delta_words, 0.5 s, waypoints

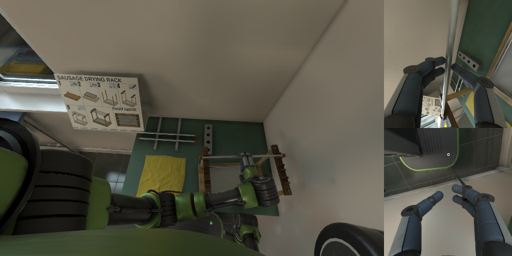R 230 1075 -39, 1 100 7, 20 -7 98, 16, tips 0 -18 145, 12 16 146, -12 16 146. L 230 727 270, -2 42 91, 1 91 -42, 11, tips 0 15 145, 12 -13 147, -12 -13 146. Base. Camera 1825, 0 86 51, 100 0 0

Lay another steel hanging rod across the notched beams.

R right 0 tipaway 1 close 1i500500500m500500500 L up 7 near 14 tipaway 0 open 10t500505500i500494500m500494500 B500500500
